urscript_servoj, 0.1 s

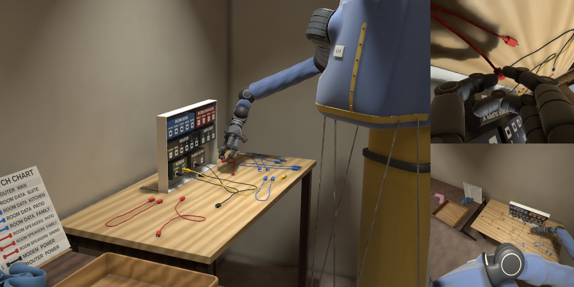R joints 113 135 -134 102 -49 18 -27, 267 -726 897, 56 37 -74, -5 90 42, 0, tips 0 -19 167, 15 8 173, -15 -25 119. Torso joints 914. Base. Camera 1459 1493 1573, -44 -86 -23, -89 46 0
servoj([1.9738, 2.3578, -2.3348, 1.7761, -0.8544, 0.3071, -0.4716])
rq_move(255)
set_thumb([0.000, -0.019, 0.167])
set_index([0.015, 0.008, 0.173])
set_middle([-0.015, -0.025, 0.119])
set_torso([0.914])
set_base([0.000, 0.000, 0.0000])

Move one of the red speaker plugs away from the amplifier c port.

servoj([1.9354, 2.4649, -2.2594, 1.8036, -0.7973, 0.2671, -0.3549])
rq_move(254)
set_thumb([0.000, -0.006, 0.159])
set_index([0.015, -0.012, 0.162])
set_base([0.000, 0.000, 0.0011])
